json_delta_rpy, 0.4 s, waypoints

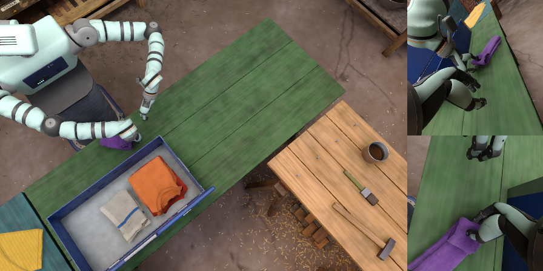R 531 108 24, -36 -48 -80, 49 63 -60, 7, tips 13 30 103, 17 49 105, 3 51 104. L 493 250 72, 1 0 -100, -51 86 -1, 24, tips 13 -21 104, 18 -58 106, 3 -58 105. Base. Camera 1084 82 1470, -23 21 -95, 63 77 2

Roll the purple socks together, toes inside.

{"right": {"position": {"x": -2.6, "y": -3.6, "z": 5.2}, "rotation": {"roll": 7.1, "pitch": -4.9, "yaw": -0.2}, "grip": 0.00, "thumb": {"thumb_x": 0.9, "thumb_y": 7.6, "thumb_z": -2.8}, "index": {"index_x": 0.0, "index_y": -6.1, "index_z": -2.1}, "middle": {"middle_x": 0.9, "middle_y": -2.9, "middle_z": -1.0}}, "left": {"position": {"x": 0.1, "y": -0.6, "z": 0.1}, "rotation": {"roll": 0.1, "pitch": 0.0, "yaw": 0.0}, "thumb": {"thumb_x": 0.0, "thumb_y": 0.2, "thumb_z": 0.0}, "index": {"index_x": -0.1, "index_y": 0.0, "index_z": -0.1}, "middle": {"middle_x": 0.0, "middle_y": -0.2, "middle_z": 0.2}}, "base": {"forward": 0.0, "left": 0.1, "turn_left": 0.0}}
